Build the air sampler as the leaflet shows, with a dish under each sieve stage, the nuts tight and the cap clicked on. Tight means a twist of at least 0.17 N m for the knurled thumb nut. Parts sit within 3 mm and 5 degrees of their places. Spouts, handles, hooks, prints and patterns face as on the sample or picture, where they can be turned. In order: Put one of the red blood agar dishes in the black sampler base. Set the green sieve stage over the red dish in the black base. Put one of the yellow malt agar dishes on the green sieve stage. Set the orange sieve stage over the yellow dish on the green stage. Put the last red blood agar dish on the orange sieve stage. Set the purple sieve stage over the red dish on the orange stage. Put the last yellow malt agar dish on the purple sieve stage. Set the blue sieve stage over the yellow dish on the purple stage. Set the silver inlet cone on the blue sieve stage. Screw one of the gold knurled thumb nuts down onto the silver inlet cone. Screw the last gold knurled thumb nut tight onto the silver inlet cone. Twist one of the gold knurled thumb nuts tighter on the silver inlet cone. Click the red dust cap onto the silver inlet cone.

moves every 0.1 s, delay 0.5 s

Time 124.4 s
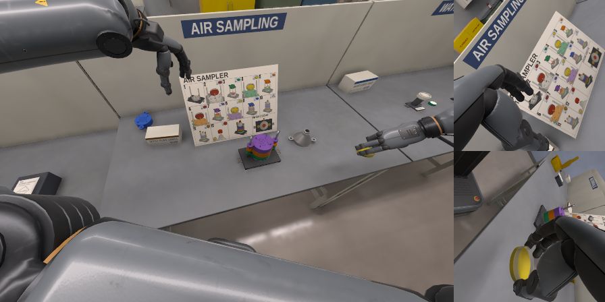C555 R630614332492593535402499481049t516514623i527582624m506577624r486543557e624557246 L463560353500600500463500407070t516497624i527410625m506410625r487460567e382520274

R479491507506516505500
R479491507506516505500
R479491507506517504500
R479491507507517503500
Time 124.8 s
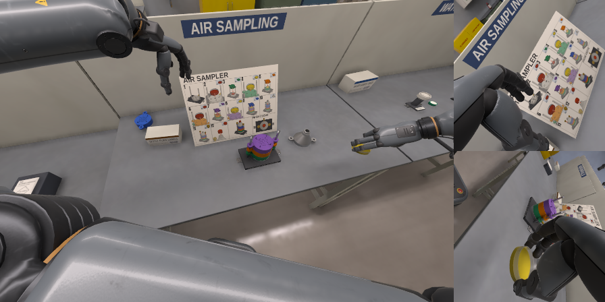C555 R625612334494592540400496495049t516514623i527582624m506577624r486543557e625556239 L463560353500600500463500407070t516497624i527410625m506410625r487460567e382520274

R479491506507516503500
R479491506507516503500
R479492507507517503500
R478492508507517502500
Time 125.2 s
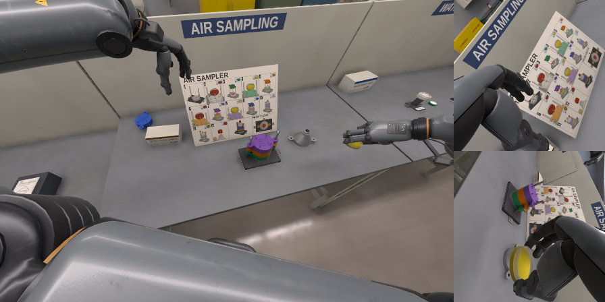C555 R617607337498588548402488518049t516514623i527582624m506577624r486543557e626552230 L463560353500600500463500407070t516497624i527410625m506410625r487460567e382520274

R478491508507517501500
R479491508508517501500
R479491508508517501500
R476490508507517500500
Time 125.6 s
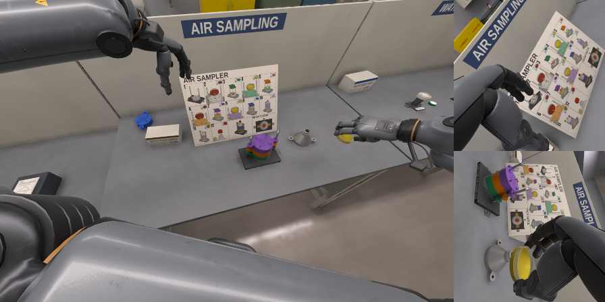C555 R608603340507583555411481541049t516514623i527582624m506577624r486543557e626547222 L463560353500600500463500407070t516497624i527410625m506410625r487460567e382520274

R475490508506517499500e500494516
R468492507503517499500e501509522
R457496504499516499500
R449497502495514498500
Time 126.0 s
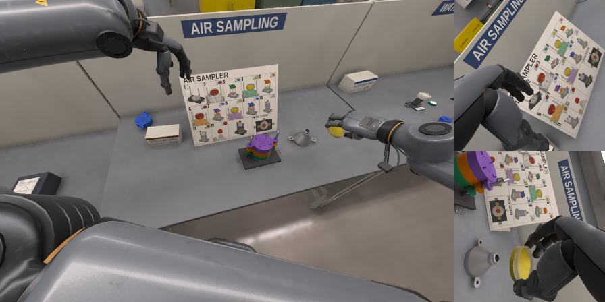C555 R599599344520578560425474560049t516514623i527582624m506577624r486543557e626543219 L463560353500600500463500407070t516497624i527410625m506410625r487460567e382520274

R446500500491512499500
R445500499490510500500t503510499
R446499499490510500500e479525561
R446500499490510500500e471521563
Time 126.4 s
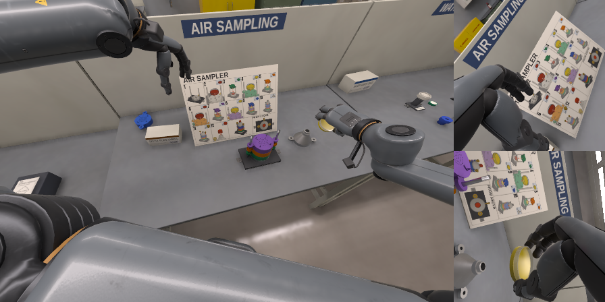C555 R588595347536573558442468575049t516514623i527582624m506577624r486543557e626541226 L463559353500600500463500407070t516497624i527410625m506410625r487460567e382520274

R447501499490510501500e464516561
R452508498491509501500
R459516498493508501500
R472523499495506501500t500511499m500499500
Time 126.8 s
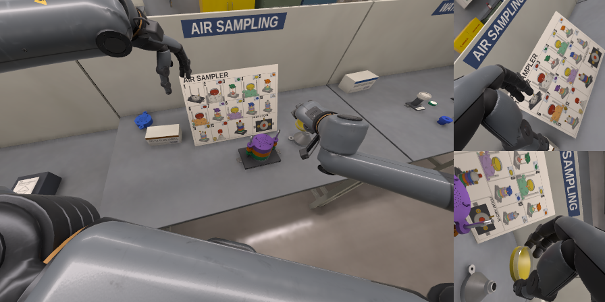C555 R565595347546578542457478587049t516514623i527582624m506577624r486543557e624554247 L463559353500600501463500407070t516497624i527410625m506410625r487460567e382520274

R486527500497503501500
R496524500
R500518499
R500511499
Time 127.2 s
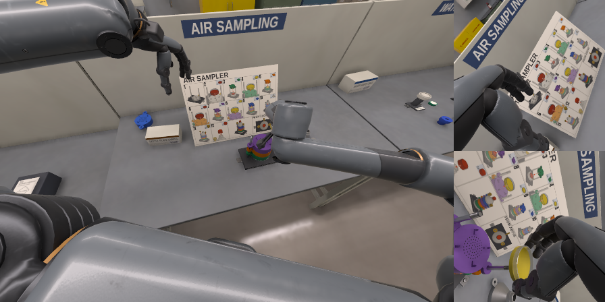C555 R543597346550584524470491595049t518514623i527582624m506577624r486543557e610562273 L463560353500600500463500407070t516497624i527410625m506410625r487460567e383520274

hold
hold
hold
R501500500
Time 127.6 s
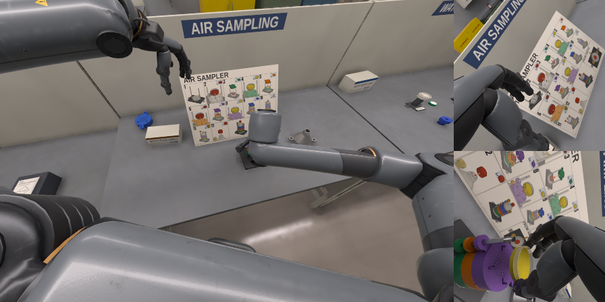C555 R535607345550585516476496597049t517514623i527582624m506577625r486543557e601569279 L463560353500600500463500407070t516497624i527410625m506410625r487460567e383520274

R501502500501500499500
R501505501501500498500
R501506501
R500505500
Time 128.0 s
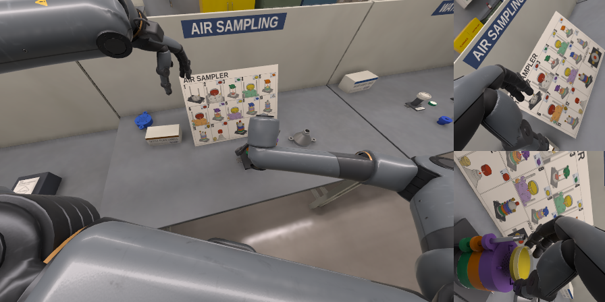C555 R535610345550585516476496597049t516515623i527582624m506577625r486543557e601570279 L463560353500600500463500407070t516497624i527410625m506410625r487460567e383520274

R500505499
R500505499e499499501
R500505500
R500504500
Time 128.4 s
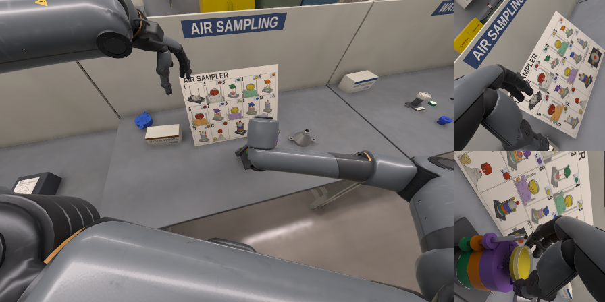C555 R535611345551584517475495597049t516515623i527582624m506577625r486543557e601570279 L463560353500600500463500407070t516497624i527410625m506410625r487460567e382520274

hold
hold
R500500500
hold
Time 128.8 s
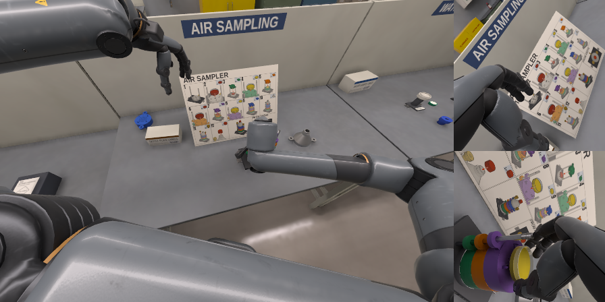C555 R535613345551584517475495597049t516515623i527582624m506577625r486543557e601571279 L463560353500600500463500407070t516497624i527410625m506410625r487460567e382520274

Rt501508499i500494500 L499501500t500504500i500496500m500496500
Rt500503500i500498500m500499500 L496504503500497500500t500510500i501490500m500491500
R500499500t500499500i500501500m500501500 L491508506500494500500t501514499i501486499m500486500
Ri500501500m500502500 L485513510500491500500t501512498i501488499m500487500
Rt500498500i500502500m500503500 L479518513500489500500
Rt500497500i500502500m500503500 L474523516500486500500
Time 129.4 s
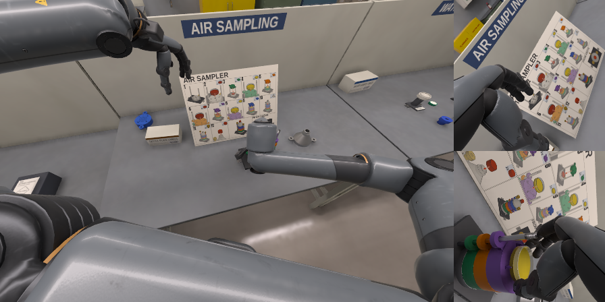C555 R535614345551584517475495597049t516515623i527582624m506577625r486543557e601571279 L463560353500600500463500407070t516497624i527410625m506410625r487460567e382520274

R500499500t500494500i501505500m500507500r500499502 L471526518500483500500
R501493500t500491500i501507500m500510500r500499505 L470527519500482500500
R503486499500500501500i500505500r500499505 L470527519501482500500
R509479496499501503500i500501500r500499506 L470527519501482500500
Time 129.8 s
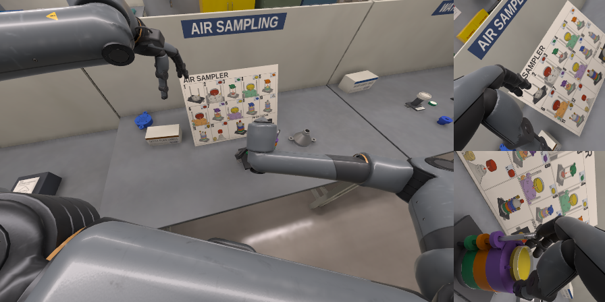C555 R535614345551584517475495597052t516513623i527584624m506579625r486543557e601571279 L459564356500600500472500404096t517511623i529395624m506395625r487460567e382521273

R518474494498503506500r500499505 L470527519500482500500
R529472490497505510500r500499504 L470527519500482500500
R538472487496506512500t501500500e533481466 L470527519500482501500
R542472486496507514500r500500501e534476459 L470527519500483501500
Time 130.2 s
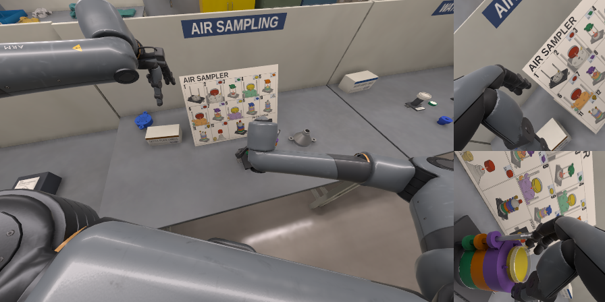C555 R536612345551584517475495597066t516506624i528590624m506587625r487542560e601570278 L446575364500600500497500400096t517513622i529395624m506393625r487460567e381523273

R543473486497507514500r500500501 L470527519501483500500
R543474485497507514500 L470528519501482500500
R542474485497507515500 L470527519500482500500e507506518
R539476486498507514500 L470527519500482500500e508507519
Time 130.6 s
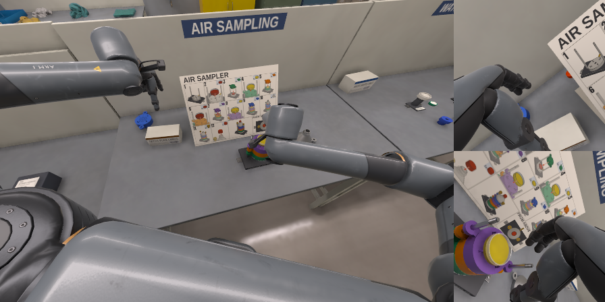C555 R545601342542590512481496598070t516503623i528590624m506590625r487540566e609566272 L433587373500600500524500403096t517513622i529395624m506393625r487460567e382525277

R536479488498506512500 L470527519501482500500e509509520
R530482490499505510500 L469527519501482501500
R524485492499504508500 L469527520500483500500
R517489494499503506500 L470528520500482500500
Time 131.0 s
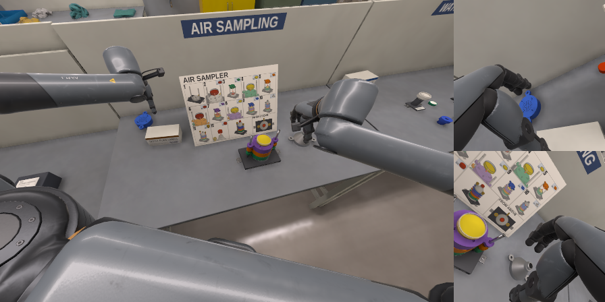C555 R563590335522597504492498600070t517503623i528590624m506590625r487540567e622555252 L419600382500600500549500413096t517513622i529395624m506393625r487460567e384528283

R512492496500502504500 L470527519501482500500
R507496498500501502500 L473525518501484500500
L475523516500485500500
L479520514500488501500
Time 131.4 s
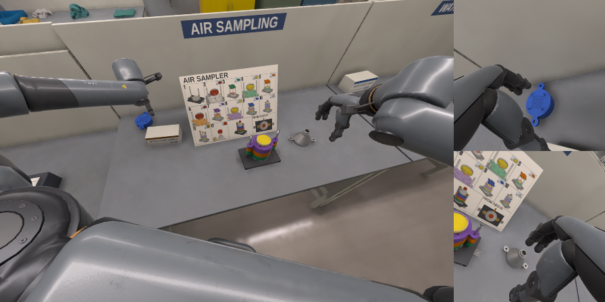C555 R576582330505600501500499600070t517503623i528590624m506590625r487540567e626540231 L406612390500600500571500429096t517513622i529395624m506393625r487460567e388532292

L483518511500490501500e516513515
L489515507501493500500
L494511504501496500500
L498507501
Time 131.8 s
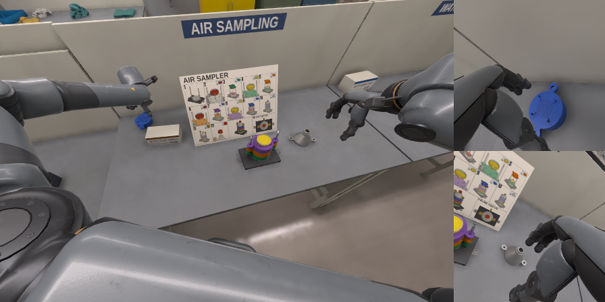C555 R581579328500600501503499600070t517503623i528590624m506590625r487540567e624531223 L394623398500600500586500450096t517513622i529395624m506393625r487460567e394540301

hold
hold
L500499500
hold
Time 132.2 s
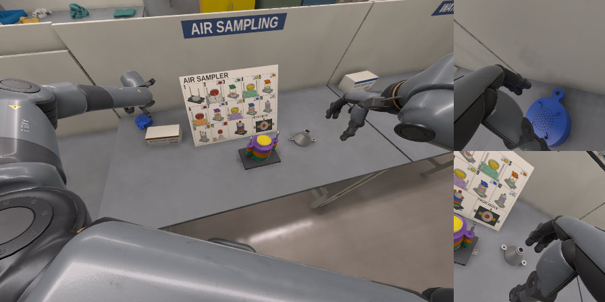C555 R581579328500600501503499600070t517503623i528590624m506590625r487540567e624531223 L387631402500600500592500462096t517513622i529395624m506393625r487460567e401546308

hold
L500506500
L500513501
L500519501
L500521501
L500518500
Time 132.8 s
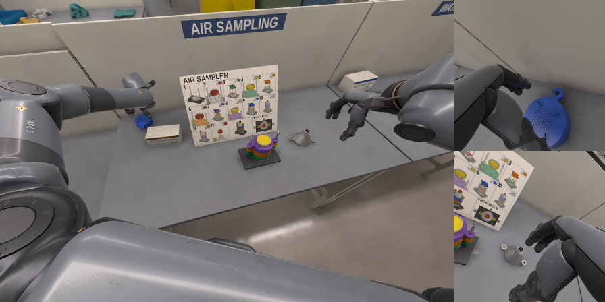C555 R581579328500600501503499600070t517503623i528590624m506590625r487540567e624531223 L387632403500600500593500462096t517513622i529395624m506393625r487460567e401548309

L500513500
L500506500
hold
hold
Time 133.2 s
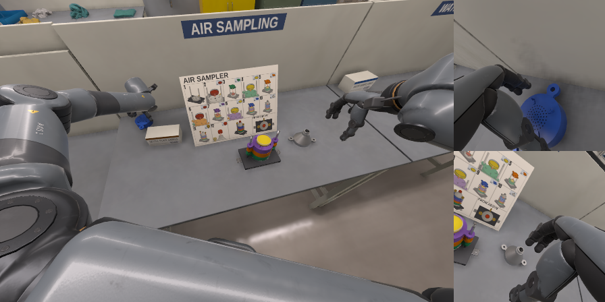C555 R581579328500600501503499600070t517503623i528590624m506590625r487540567e624531223 L387638403500600500593500462096t517513622i529395624m506393625r487460567e403551310

Lt500498501i500503501m500503500
Lt500496502i500505501m500505500
Lt500495502
Lt500495501i500504500m500504500
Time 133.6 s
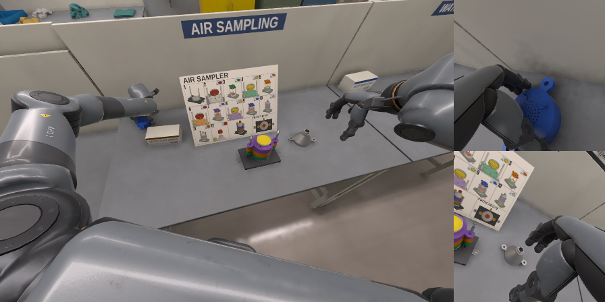C555 R581579328500600501503499600070t517503623i528590624m506590625r487540567e624531223 L387643403500600500593500462096t517513622i529395624m506393625r487460567e405554311

Lt500494501i500495499m500504500
Lt499500500m500504499
L500501500m500504499
Lt500502500m500505500
Lm500506500
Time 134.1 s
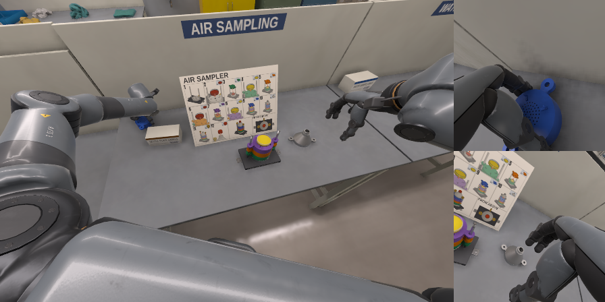C555 R581579328500600501503499600070t517503623i528590624m506590625r487540567e624531223 L387643403500600500593500462092t517509623i528403626m506398625r487460567e405554311

Lm500506501
Lm500505500
Lt500496501i500499500m500501500
Lt500487503i500504501m500504500r500500498
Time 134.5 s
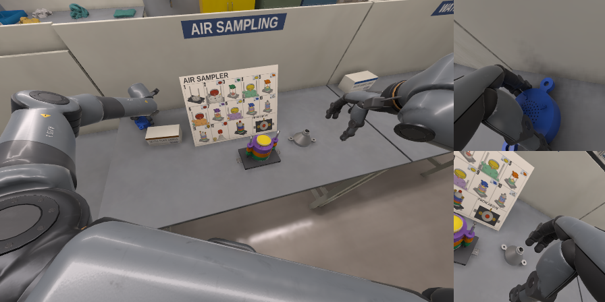C555 R581579328500600501503499600070t517503623i528590624m506590625r487540567e624531223 L387643403500600500593500462091t517508623i529399625m506403624r487460567e405554311

Lt500480504i500508502m500508500r500500497
L500498500t500480503i499509502m500510499
L500492499m500513499r500500497
L500483499m500515499r500500497
L500470500
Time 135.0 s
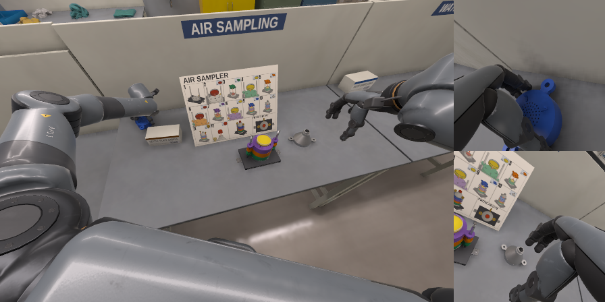C555 R581579328500600501503499600070t517503623i528590624m506590625r487540567e624531223 L387643403500600500593500462089t517509623i529399625m506408625r487460567e405555311

Re500501500 L503460497r500500497e490475493
L512455490500503500500e485469488
L522457483500507500500
L533468476499511500500r500499497
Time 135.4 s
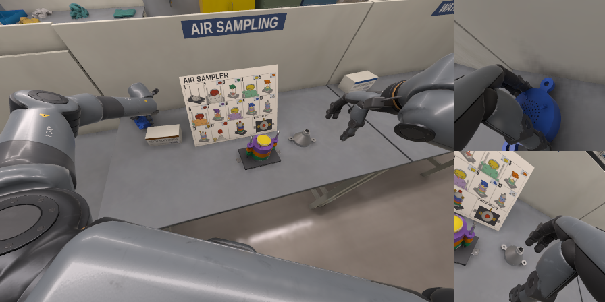C555 R581579328500600501503499600070t517503623i528590624m506590625r487540567e624531223 L387642403500600500593500462081t517502625i528404626m506406625r487460564e404554310

L540480470499513500500
L544487468500514500500
L545490467500514500500
L546491467499514500500t499485502i500504501r500499499
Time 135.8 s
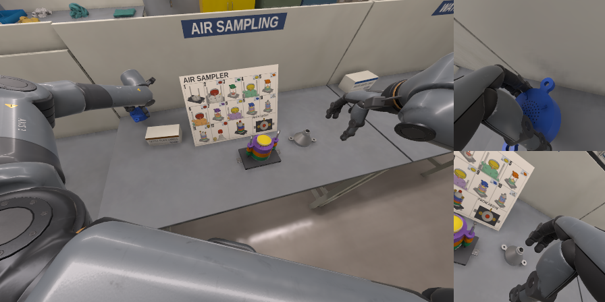C555 R581579328500600501503499600070t517503623i528590624m506590625r487540567e624531223 L389627401500600500592500461081t517503625i528405627m506406625r487460560e399543306

L546491467499514500500e493490487
L545490467499514500500e495490489
L546490468499515499500
L546491468499515500500
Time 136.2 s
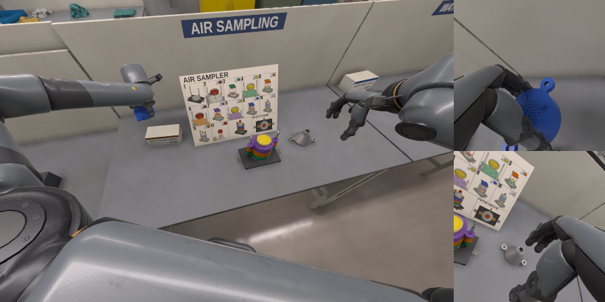C555 R581579328500600501503499600070t517503623i528590624m506590625r487540567e624531223 L405616389499600501583501445081t517503625i528405627m506406625r487459557e391535297

L545491468500514500500
L546491469500514500500
L547491471499514500500
L550490476499515500500e509497513
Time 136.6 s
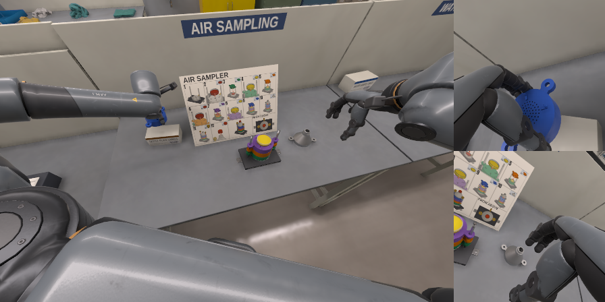C555 R581579328500600501503499600070t517503623i528590624m506590625r487540567e624531223 L424612375499600501570501429081t516503625i528404627m506406625r486458556e387531290

L552490482499515500500e514497520
L554490488499514500500e519500526
L554491493500514499500t501484502e523499527
L555490495500514499500
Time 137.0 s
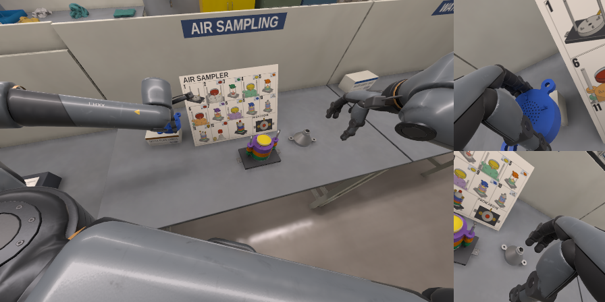C555 R581579328500600501503499600070t517503623i528590624m506590625r487540567e624531223 L444608361499600501553501415081t516503625i528405627m506406625r486458556e387530289

L555489496500514500500
L555489496500514500500
L555490495500514500500e533497524
L555490495500514499500e536495521
